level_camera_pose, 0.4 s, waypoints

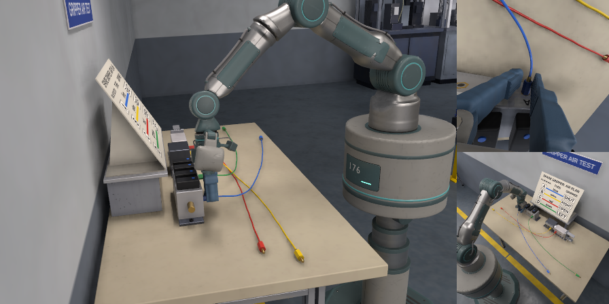R -66 500 1050, 4 98 -21, 18 -21 -96, 20. Base. Camera 554, -1 33 94, 100 4 0
R483625513504598479518479404020 B500500500

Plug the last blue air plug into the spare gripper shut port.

R484621513
